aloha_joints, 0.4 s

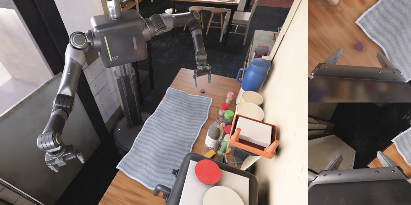R joints 41 33 64 29 -107 -4, 606 -428 174, 0 0 -100, 0 100 0, 110. L joints -49 72 111 53 -31 16, 228 531 70, 34 0 -94, 0 -100 0, 110. Torso joints 814. Camera 1128 -139 971, -67 20 -71, 34 94 -6
[-0.858, 1.256, 1.932, 0.926, -0.534, 0.288, 1.00, 0.710, 0.570, 1.121, 0.509, -1.874, -0.069, 1.00, 0.814]

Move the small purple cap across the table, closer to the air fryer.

[-0.715, 1.068, 1.831, 0.944, -0.660, 0.093, 0.87, 0.710, 0.570, 1.120, 0.509, -1.874, -0.069, 1.00, 0.814]
